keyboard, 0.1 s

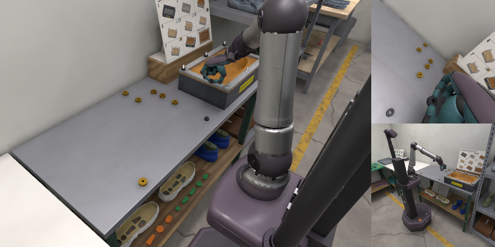R 143 532 912, 0 100 0, -86 0 50, 8, tips 18 31 107, 18 62 108, 7 45 64, -10 41 58, -22 41 52. Base. Camera 1509, 4 64 77, 100 -7 0

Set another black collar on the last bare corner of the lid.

> d19 r2 w11 e1 x8
